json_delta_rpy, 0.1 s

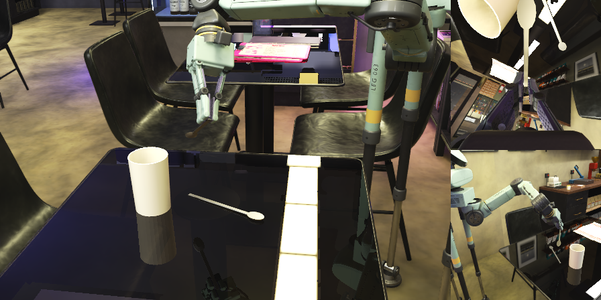R 768 -140 212, 51 44 -74, -83 48 -29, 7. Camera 1385 518 556, -64 -64 -42, -70 72 -3

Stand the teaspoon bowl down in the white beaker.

{"arm": {"position": {"x": 17.3, "y": -10.9, "z": 9.2}, "rotation": {"roll": 5.0, "pitch": -0.5, "yaw": -2.9}, "grip": 0.00}}
